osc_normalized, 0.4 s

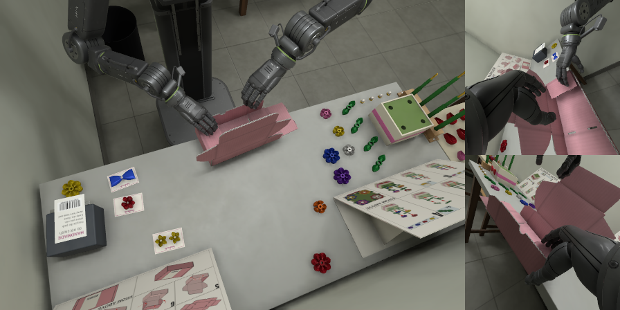R 396 -68 837, 16 28 -95, 80 53 29, 70, tips 13 -2 105, 17 81 106, 3 81 105, -10 84 102, -23 81 89. L 432 67 975, 7 -9 -99, -32 94 -11, 44, tips 13 -11 104, 18 -68 105, 3 -68 105, -11 -68 102, -23 -70 92. Base. Camera 794 -175 1584, -32 19 -93, 34 94 7

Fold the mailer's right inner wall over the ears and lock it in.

[0.026, -0.066, -0.009, -0.092, 0.036, 0.352, -1.00, -0.001, -0.034, 0.000, 0.001, 0.038, 0.000, 0.001, 0.062, 0.000, 0.001, 0.052, -0.004, 0.000, 0.031, -0.015, 0.036, -0.035, -0.466, 0.099, 0.072, -0.232, -0.11, 0.000, 0.000, 0.000, 0.000, 0.000, 0.000, 0.000, 0.000, 0.000, 0.000, 0.000, 0.000, 0.000, 0.000, 0.000, 0.000, 0.000, 0.000]
